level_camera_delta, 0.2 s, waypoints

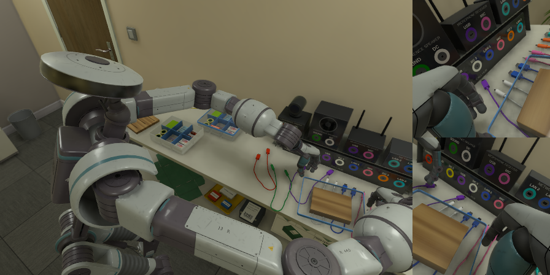R 581 855 529, -13 99 7, 38 -1 92, 45, tips 21 13 153, 21 103 155, 9 54 93. L 413 869 761, 6 99 -13, -86 -1 -50, 36, tips 22 -30 153, 30 -86 154, 6 -86 154. Base. Camera 943, -3 65 76, 100 5 0

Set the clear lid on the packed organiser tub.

R517513499500503499499t500500500i500500500m499500500 L499500500500500500501t500500500 B500500500
